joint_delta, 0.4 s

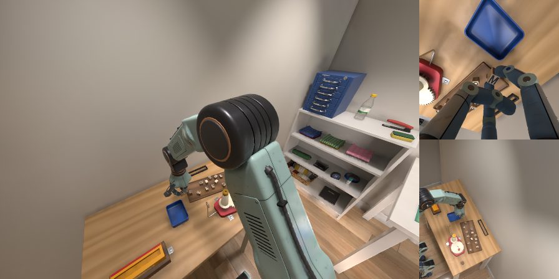R joints -5 21 106 -2 44 2, 455 42 115, 1 -1 -100, 100 8 1, 28, tips 0 28 102, 17 10 149, -16 9 150. Torso joints 241. Base. Camera 48 161 707, 68 -46 -57, -56 -83 0

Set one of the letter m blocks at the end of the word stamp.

R410462573480471993485i496500499m504500499
